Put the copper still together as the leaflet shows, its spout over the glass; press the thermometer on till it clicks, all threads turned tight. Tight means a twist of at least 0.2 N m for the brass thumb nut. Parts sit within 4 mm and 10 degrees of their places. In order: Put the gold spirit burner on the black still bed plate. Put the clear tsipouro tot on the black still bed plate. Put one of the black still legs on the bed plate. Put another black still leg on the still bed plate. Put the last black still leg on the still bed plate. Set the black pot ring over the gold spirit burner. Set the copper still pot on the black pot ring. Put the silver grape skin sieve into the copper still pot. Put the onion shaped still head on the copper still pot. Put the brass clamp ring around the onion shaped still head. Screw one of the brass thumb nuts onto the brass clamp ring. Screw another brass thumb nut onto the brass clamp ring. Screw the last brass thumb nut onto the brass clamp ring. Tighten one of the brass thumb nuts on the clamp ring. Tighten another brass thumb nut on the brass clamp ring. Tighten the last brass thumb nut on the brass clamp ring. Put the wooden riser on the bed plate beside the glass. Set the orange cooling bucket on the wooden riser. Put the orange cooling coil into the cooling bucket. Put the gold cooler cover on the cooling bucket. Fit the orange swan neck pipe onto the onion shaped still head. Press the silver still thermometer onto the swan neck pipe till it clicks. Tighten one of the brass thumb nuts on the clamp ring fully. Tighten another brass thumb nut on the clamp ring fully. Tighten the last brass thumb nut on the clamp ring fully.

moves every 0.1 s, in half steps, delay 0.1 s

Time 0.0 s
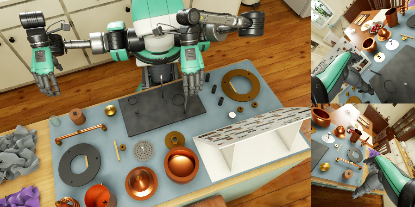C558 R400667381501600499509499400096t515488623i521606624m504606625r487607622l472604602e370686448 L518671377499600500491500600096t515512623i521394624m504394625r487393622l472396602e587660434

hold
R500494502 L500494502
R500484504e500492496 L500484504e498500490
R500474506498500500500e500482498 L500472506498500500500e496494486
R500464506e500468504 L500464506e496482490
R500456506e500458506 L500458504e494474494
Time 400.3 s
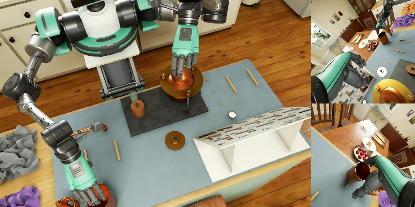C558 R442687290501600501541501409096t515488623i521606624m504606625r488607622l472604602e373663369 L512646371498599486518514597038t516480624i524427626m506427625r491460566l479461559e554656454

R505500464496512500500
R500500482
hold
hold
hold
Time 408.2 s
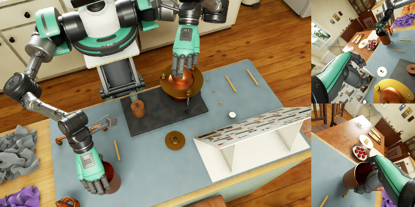C558 R448687300501600499531499405076t515501625i521592625m504593625r487588622l472590609e371663369 L512646371497599487518514597038t516480624i524427626m506427625r491460566l479461559e554656454

R528460597e490486502
R528460597e498486502
R528460597e506484500
R528462597e508482500
R528466597502498500500e516484498
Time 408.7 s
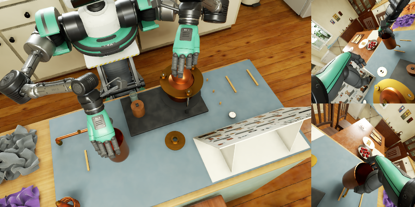C558 R456677326501600499531499405076t515501625i522592625m504593625r487588622l472590609e369659369 L512646371497599486518514597038t516480624i524427626m506427625r491460566l479461559e554656454

R530470597e522486498
R530480599e528488499
R530488601e528482501
R528494601e526468503
R528496601t499542495i498474499r502494500e524448506
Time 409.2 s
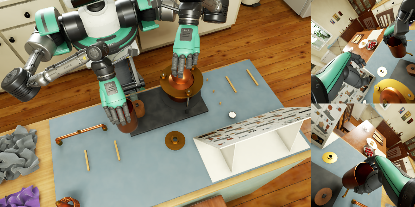C558 R464672356501600500532499405076t515501625i522592625m504593625r487588622l472590609e375653369 L512646371497599486518514597038t516480624i524427626m506427625r491460566l479461559e554656454

R526498595e522438510
R524502581e524444512
R519508562
R511510540
R504510520
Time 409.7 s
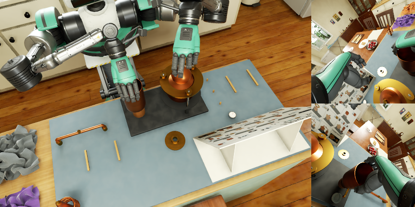C558 R470674375501600500532500405076t514501625i521592625m504593625r488588622l472590609e381643371 L512646371497599486518514597038t516480624i524427626m506427625r491460566l479461559e554656454

R500502506
hold
hold
hold
hold
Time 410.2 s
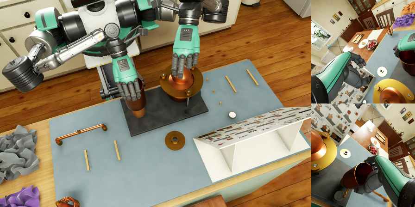C558 R470676376501600500532500405076t514502625i521592625m504593625r488588622l472590609e382644371 L512646371497599486518514597038t516480624i524427626m506427625r491460566l479461559e554656454

hold
R500500502
R500502504
R500506504498500500500
R500510504
R500512504
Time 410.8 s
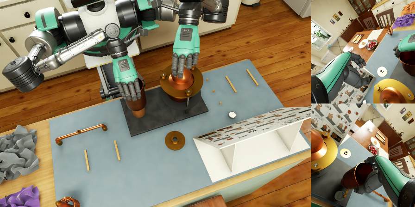C558 R470677377501600500532500405076t514502625i521592625m504593625r488588622l472590609e382644371 L512646371497599486518514597038t516480624i524427626m506427625r491460566l479461559e554656454

R500512502
R500512502
R498510502
R498508502t501541495
R500504500
